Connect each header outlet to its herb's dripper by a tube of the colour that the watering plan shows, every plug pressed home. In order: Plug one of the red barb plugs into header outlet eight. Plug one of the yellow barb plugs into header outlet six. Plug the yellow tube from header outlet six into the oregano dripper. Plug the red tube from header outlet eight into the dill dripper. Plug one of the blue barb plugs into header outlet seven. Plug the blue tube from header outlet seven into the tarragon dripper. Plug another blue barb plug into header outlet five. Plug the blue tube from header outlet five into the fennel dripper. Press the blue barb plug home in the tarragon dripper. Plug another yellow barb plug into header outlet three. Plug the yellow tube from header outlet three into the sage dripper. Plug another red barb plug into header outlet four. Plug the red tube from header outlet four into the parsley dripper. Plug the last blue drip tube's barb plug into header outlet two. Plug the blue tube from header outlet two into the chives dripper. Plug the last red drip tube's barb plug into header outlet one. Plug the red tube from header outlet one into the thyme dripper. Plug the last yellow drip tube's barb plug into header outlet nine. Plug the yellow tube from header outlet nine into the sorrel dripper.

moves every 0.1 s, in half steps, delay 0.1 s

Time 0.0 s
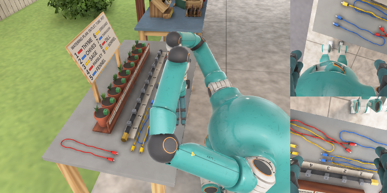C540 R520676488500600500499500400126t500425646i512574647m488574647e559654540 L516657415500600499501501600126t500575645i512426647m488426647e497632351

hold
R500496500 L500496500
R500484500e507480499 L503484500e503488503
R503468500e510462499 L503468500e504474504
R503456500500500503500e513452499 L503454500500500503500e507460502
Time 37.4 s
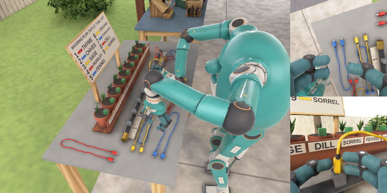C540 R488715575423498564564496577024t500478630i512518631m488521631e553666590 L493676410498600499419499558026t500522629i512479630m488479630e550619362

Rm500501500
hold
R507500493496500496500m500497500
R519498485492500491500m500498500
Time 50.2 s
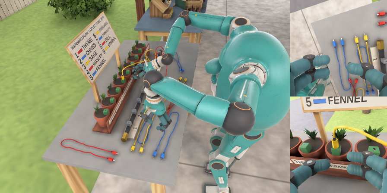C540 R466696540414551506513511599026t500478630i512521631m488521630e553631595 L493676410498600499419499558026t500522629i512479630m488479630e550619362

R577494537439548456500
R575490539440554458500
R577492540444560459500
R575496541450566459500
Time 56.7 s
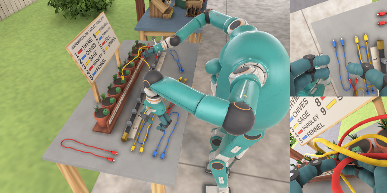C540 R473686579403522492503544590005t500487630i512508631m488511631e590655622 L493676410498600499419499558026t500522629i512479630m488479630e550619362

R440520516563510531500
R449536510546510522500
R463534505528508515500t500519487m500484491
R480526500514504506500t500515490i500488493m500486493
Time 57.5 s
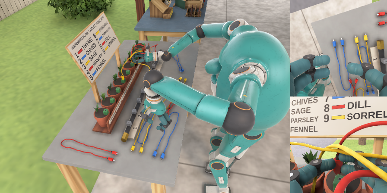C540 R459693583400499506506500600005t500487630i512508631m488511631e580670613 L493676410498600499419499558026t500522629i512479630m488479630e550619362

hold
R499502501504500499500
R497504503507500499500
R497506503507500499500
R499508501506500497500
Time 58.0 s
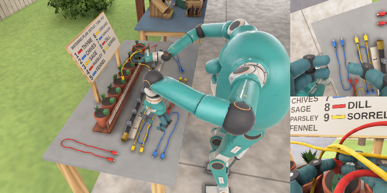C540 R458693583400500506506496600005t500487630i512508631m488511631e580670613 L493676410498600499419499558026t500522629i512479630m488479630e550620362

R500512503
R500514503
R500520500
R500522500
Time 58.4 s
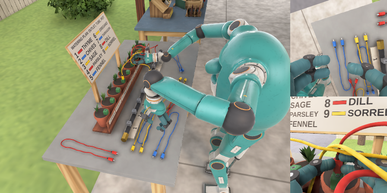C540 R458696583400500506506495600005t500487630i512508631m488511631e580671612 L493676410498600499419499558026t500522629i512479630m488479630e550619362

R500528500i500488493m500486493
R501532501501500499500t500517488i500486491m500485491
R501532501t500519486i500485490m500484490
Ri500484490m500483490
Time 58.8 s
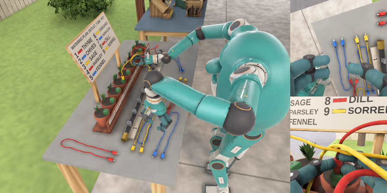C540 R458698583400499506506494600005t500487630i512508631m488511631e580673611 L493676410498600499419499558026t500522629i512479630m488479630e550620362

R501516501
R501508501
R501506501
hold
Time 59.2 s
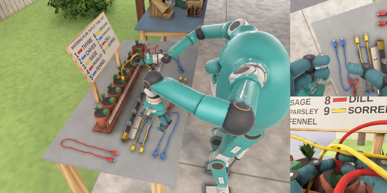C540 R458698583400500506506494600005t500487630i512508631m488510631e580673612 L493676410499600499419499558026t500522629i512479630m488479630e550620362

hold
hold
R500500500
hold
hold
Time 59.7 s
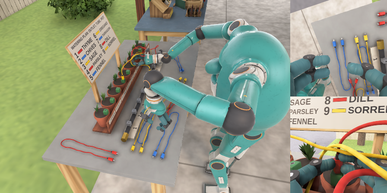C540 R458698583400501506506494600005t500487630i512508631m488510631e580672612 L493676410498600499419499558026t500522629i512479630m488479630e550620362

hold
Rt500520486
Rt500515489i500489492m500487492
Rt500504495i500501497m500499497
Rt500493500i500511499m500509499
Rt500490501i500513500m500511500
Rt500489502i500512501m500511501
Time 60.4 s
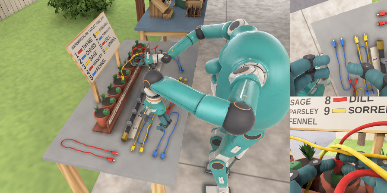C540 R458697583400500506506494600012t500484629i512513630m488514630e580672612 L493676410498600499419499558026t500522629i512479630m488479630e550619362

Rt500494500i500506501m500505501
Ri500502500m500501500
hold
Rt500500499
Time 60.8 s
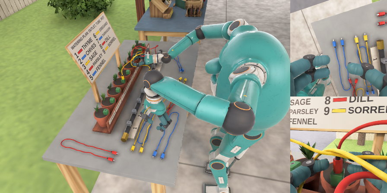C540 R458698583400500506506494600028t500476629i512521631m488521631e580672612 L493676410498600499419499558026t500522629i512479630m488479630e550619362

hold
R508500500499500496500t500501500
R523498501499500487500
R540492498498500474500e511428531
R554488496494500459500t500501500e506384536
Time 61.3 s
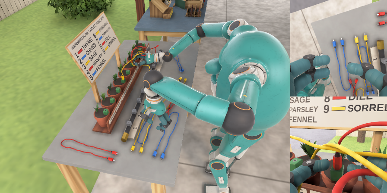C540 R463697583401510506505495600027t500477629i512521631m488521631e582665616 L493676410498600499419499558026t500522629i512479630m488479630e550620362

R567488497484502449500e508356528
R575490500474506447500e512352516
R583490503457516452500e522370509
R590494508441528462500e544408511
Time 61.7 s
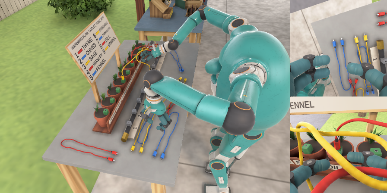C540 R479696583411546505512512599026t500478629i512521631m488521631e585636620 L493676410498600499419499558026t500522629i512479630m488479630e550619362

R596496511430540470500
R600492512426548474500
R607494511428552474500
R610492511433552476500
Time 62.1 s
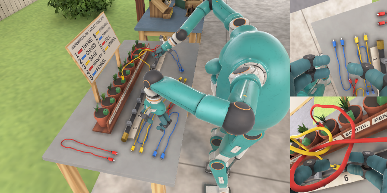C540 R502695586424565503548552571026t500478629i512521631m488521631e602626624 L493676410498600499419499558026t500522629i512479630m488479630e550620362

R613494511443550475500
R616496514451546472500
R610504514461538471500
R603518512470530471500
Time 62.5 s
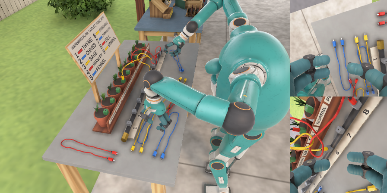C540 R527695589439580500576558529026t500478629i512521631m488521631e623620624 L493676410498600499419499558026t500522629i512479630m488479630e550619362

R589544512478522471500
R570568510485516470500
R548568507491510476500
R530554505495504483500
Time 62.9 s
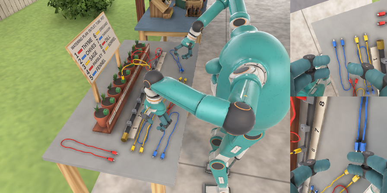C540 R544707590456590496589544511026t500478629i512521631m488521631e629620623 L493676410498600499419499558026t500522629i512479630m488479630e550620362

R514530503497502491500
hold
hold
hold
hold
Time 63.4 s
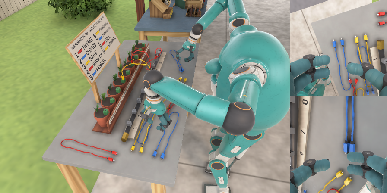C540 R546711591460591495591541510026t500478629i512521631m488521631e627621623 L493676410498600499419499558026t500522629i512479630m488479630e550620362

R504522502502500487500
R508544500503502477500
R510560502502504473500
R510566502503502475500
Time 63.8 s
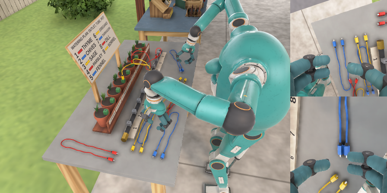C540 R547719591473596497596528509026t500478629i512521631m488521631e619624625 L493676410498600499419499558026t500522629i512479630m488479630e550620362

R507556499503500483500
R504542499
R501526501
R501516501
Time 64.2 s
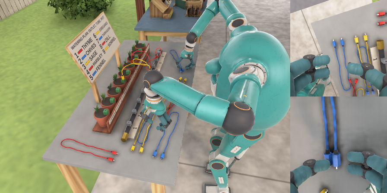C540 R549729591480598498597520509026t500478629i512521631m488521631e612629626 L493676410498600499419499558026t500522629i512479630m488479630e550620362

R506508500500500497500
R511504500
R516500502500500494500
R520500500502500493500
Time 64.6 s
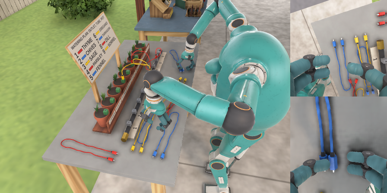C540 R551730591482598498598518509026t500478629i512521631m488521631e612629626 L493676410498600499419499558026t500522629i512479630m488479630e550620362

R520502500502500493500
R520504503500500492500
R516502502
R510500502500502497500
